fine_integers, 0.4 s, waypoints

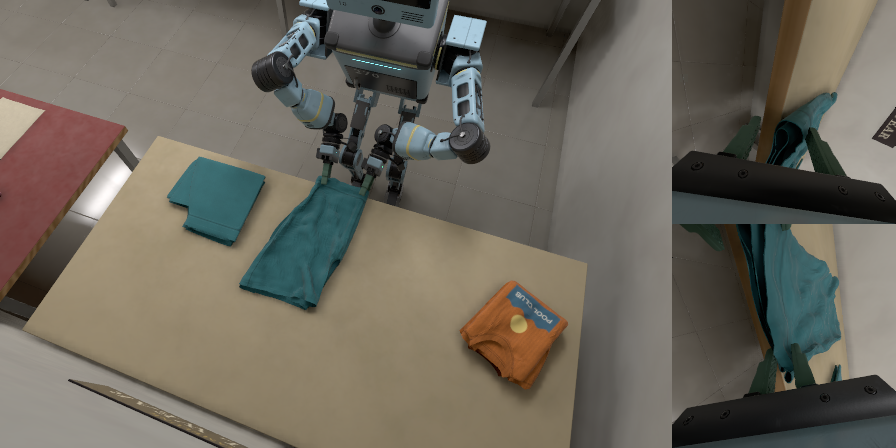R 496 -81 15, 86 11 -50, 51 -1 86, 21. L 496 64 13, 86 -12 -49, 50 0 87, 63. Base. Camera 1222 248 1239, -42 -17 -89, -33 94 -3
49628,-8053,1536,15690,16597,10232,2106,49603,6362,1277,16053,14958,7999,6322,0,0,0

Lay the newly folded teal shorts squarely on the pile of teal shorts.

49950,-8098,1875,15718,16583,10227,829,49611,6360,1276,16063,14963,7985,6322,6,2,1
